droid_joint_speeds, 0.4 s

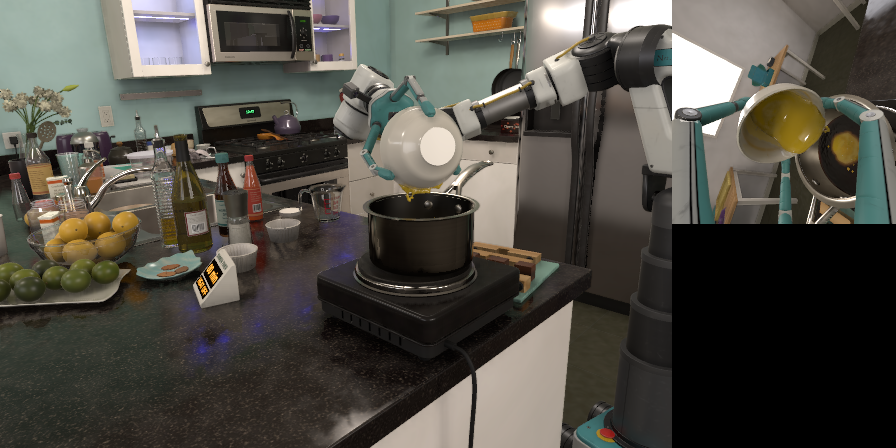R joints 59 41 -48 78 -59 57 -61, 681 -31 269, 27 91 -31, -9 -29 -95, 107, tips 0 -59 198, 50 31 199, -52 34 199. Torso joints 407. Base. Camera 1134 529 371, -45 -85 -28, -87 48 -5

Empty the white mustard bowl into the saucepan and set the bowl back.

[0.00, 0.00, 0.00, 0.00, 0.00, 0.00, 0.00, 0.47, 0.000, 0.000, 0.000, 0.000, 0.000, 0.000, 0.000, 0.000, 0.000, 0.000, 0.000, 0.000, 0.000]
